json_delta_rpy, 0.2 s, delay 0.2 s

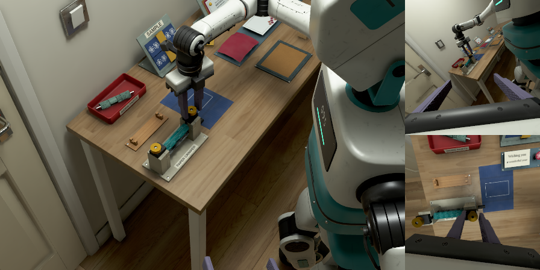R 433 -265 936, 0 0 -100, -76 -65 0, 39. L 317 251 1059, 23 -90 -37, -95 -12 -30, 128. Base. Camera 384 616 1956, 1 -61 -79, -100 -2 0

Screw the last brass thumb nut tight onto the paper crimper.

{"right": {"position": {"x": 0.1, "y": 0.2, "z": 0.0}, "rotation": {"roll": 0.5, "pitch": -0.1, "yaw": 23.3}}}
